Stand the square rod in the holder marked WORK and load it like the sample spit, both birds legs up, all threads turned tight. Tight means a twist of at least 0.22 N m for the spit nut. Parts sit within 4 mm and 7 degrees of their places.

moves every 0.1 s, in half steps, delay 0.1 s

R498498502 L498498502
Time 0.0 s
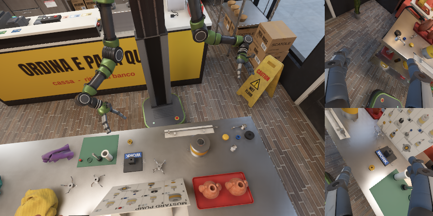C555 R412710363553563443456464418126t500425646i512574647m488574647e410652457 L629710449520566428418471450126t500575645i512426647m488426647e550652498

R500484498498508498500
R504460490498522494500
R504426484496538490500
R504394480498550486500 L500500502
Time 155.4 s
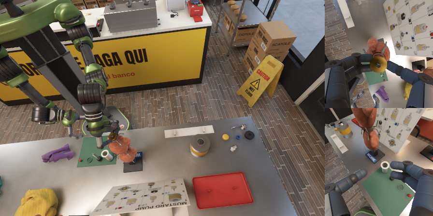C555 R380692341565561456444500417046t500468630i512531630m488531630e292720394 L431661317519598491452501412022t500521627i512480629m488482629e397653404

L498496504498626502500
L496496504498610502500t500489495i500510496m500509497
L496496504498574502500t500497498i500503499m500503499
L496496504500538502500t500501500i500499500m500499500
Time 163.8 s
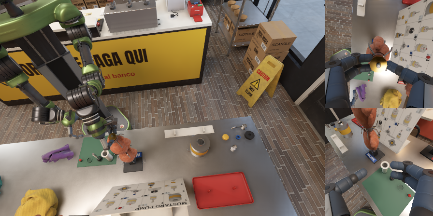C555 R380692341565561456444500417046t500468630i512531630m488531630e293720394 L432662317521598500499500400023t500521627i512480629m488481629e392655402

L498496506500628500500t500490495m500507497
L498496504500634500500t500488493i500511495m500508496
L498496504498632502500t500487492i500512494m500509496
L500496504498624502500t500486492i500513494
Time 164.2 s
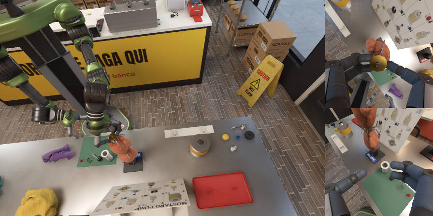C555 R380691341565561456444500417046t500468630i512531630m488531630e292720394 L431662317516598486430501429021t500520626i512479629m488485627e400650404

L500496504498598502500t500494497i500507497m500502499
L500496502498560502500t500502501i500501500m500496501
L500496500500528502500t500503501i500501500m500494502
Lt500504501i500499500m500493502
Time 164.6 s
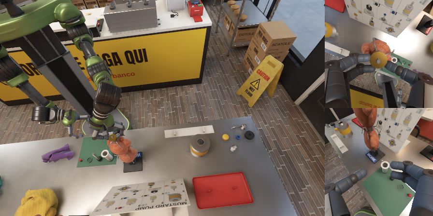C555 R380692341565561456444500417046t500468630i512531630m488531630e293720394 L431661317508598480406500465026t500523627i512476630m488483628e404641404

Lt500503501m500495501
Lt500502500
Li500500499
Lm500499500
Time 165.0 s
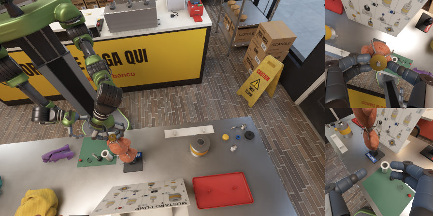C555 R380692341565561456444500417046t500468630i512531630m488531630e292720394 L431661317507598480406500466030t500525627i512476630m488479629e404639404

L498498504500498500500t500499500
L498498504500474500500
L498500504500444500500
L498500502500414500500
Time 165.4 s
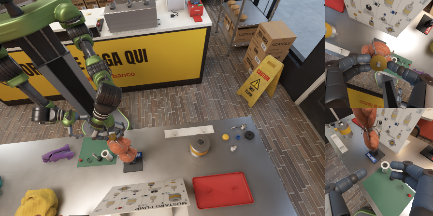C555 R380692341565561456444500417046t500468630i512531630m488531630e292720394 L431661317510598482411500453030t500524627i512476629m488479629e403644404

L498498502500398500500t500499502i500502501m500501501
L498498502498398500500t500498502i500504501m500502502
L498498502498406500500t500502502
L498498502498434500500t500499500i500501500m500501500
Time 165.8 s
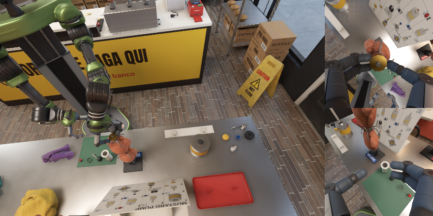C555 R380692341565561456444500417046t500468630i512531630m488531630e292720394 L431661317518598490452500412028t500524629i512478630m488479631e398654404

L498498502t500491495i500505498m500505497
L500498504500514498500t500483490i500510495m500510494
L498498504500554498500t500482488i500513493m500513493
L498496504500586500500t500484491i500513494
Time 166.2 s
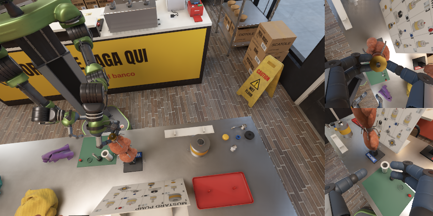C555 R380692341565561456444500417046t500468630i512531630m488531630e293720394 L431662317518598490449500414023t500520627i512479629m488481628e397654404

L498496506500602500500t500484491i500514494m500514495
L498494506500604500500m500513495
L498494506498598502500t500487493i500511495m500511496
L500496502498570502500t500495498i500505498m500502499
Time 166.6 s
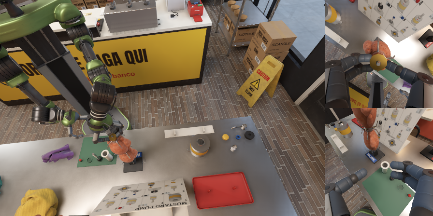C555 R380691341565561456444500417046t500468630i512531630m488531630e292720394 L431662318511598482413501450020t500519627i512478630m488485628e402645404

L500496502498540502500t500502500i500501499m500495500
Lt500503500i500500499m500493500
L498498502t500504500i500499499m500494501
hold
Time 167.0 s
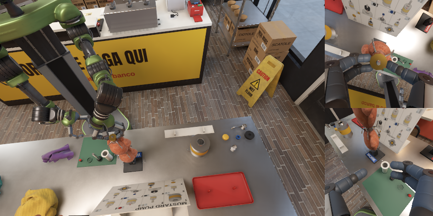C555 R380692341565561456444500417046t500468630i512531630m488531630e293720394 L431661317507598480406500466028t500523627i512476630m488480628e404640404

hold
Lm500499500
L498498504500496500500
L498498504500470500500
L498498502502436500500
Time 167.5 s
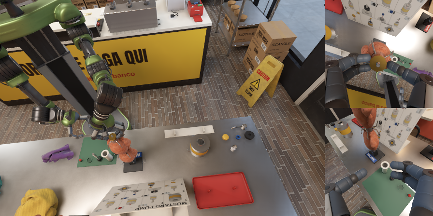C555 R380692341565561456444500417046t500468630i512531630m488531630e292720394 L431661317507598480406500465030t500524627i512476629m488478629e404641404

L498500502502410500500m500499500
L498498502500404500500t500499502i500502501m500501502
L498498502498428500500t500492502i500509501m500503502
L498498502t500497502i500504501
